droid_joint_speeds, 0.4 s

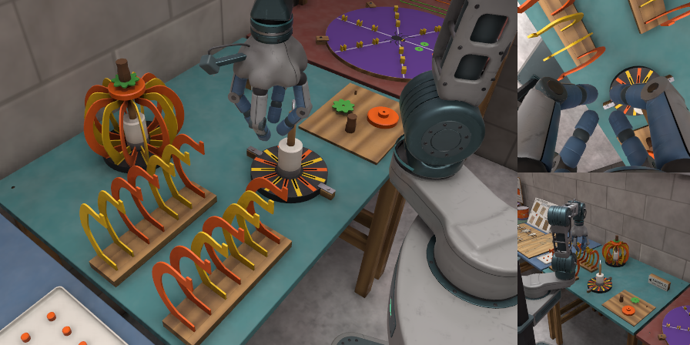R joints 50 -62 -13 118 2 75 101, 425 -80 252, 0 -1 -100, -4 -100 1, 26, tips 0 -23 158, 23 0 157, 0 22 157, -22 0 158. Torso joints 579. Base. Camera 249 542 748, 22 -70 -69, -95 -30 1

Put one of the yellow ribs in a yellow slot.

[-0.27, -0.24, 0.15, 0.21, -0.02, -0.36, -0.45, 0.84, 0.000, 0.000, 0.000, 0.000, 0.000, 0.000, 0.000, 0.000, 0.000, 0.000, 0.000, 0.000, 0.000, 0.000, 0.000, 0.000]
